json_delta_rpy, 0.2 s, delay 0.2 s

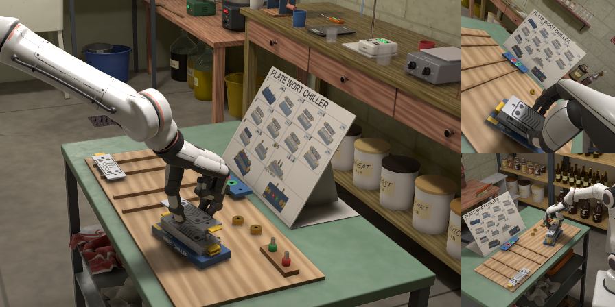R 524 -375 104, 0 1 -100, 99 -12 0, 45, tips 21 33 176, 34 99 178, 8 99 178, -14 61 80, -31 59 72. Base. Camera -363 -1322 806, 66 63 -40, 70 -72 3

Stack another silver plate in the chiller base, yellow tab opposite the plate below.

{"arm": {"position": {"x": 0.2, "y": 0.7, "z": -3.1}, "grip": 0.22}}
